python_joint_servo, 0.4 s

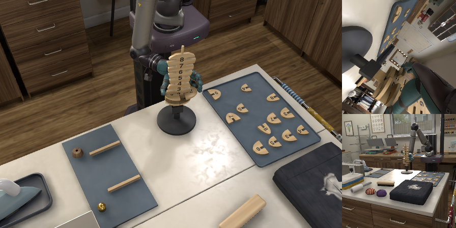R joints 43 36 -10 134 -71 -89 -80, 453 -165 1040, 95 -30 -3, 30 95 -6, 96, tips 15 -18 120, 21 114 120, 4 112 122, -12 113 118, -29 111 98. Torso joints 712. Base. Camera 1210 -654 1950, -57 33 -75, 49 87 1
arm.servo_j([0.754, 0.625, -0.170, 2.342, -1.235, -1.546, -1.398])
arm.gripper.move(0.096)
arm.move_thumb(0.015, -0.018, 0.120)
arm.move_index(0.021, 0.114, 0.120)
arm.move_middle(0.004, 0.112, 0.122)
arm.move_ring(-0.012, 0.113, 0.118)
arm.move_little(-0.029, 0.111, 0.098)
torso.move(0.712)
base.move(0.000, 0.000, 0.000)

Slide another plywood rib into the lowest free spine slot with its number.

arm.servo_j([0.772, 0.628, -0.179, 2.332, -1.271, -1.564, -1.370])
arm.move_thumb(0.015, -0.019, 0.119)
arm.move_index(0.021, 0.113, 0.121)
arm.move_middle(0.004, 0.113, 0.122)
arm.move_little(-0.028, 0.111, 0.098)
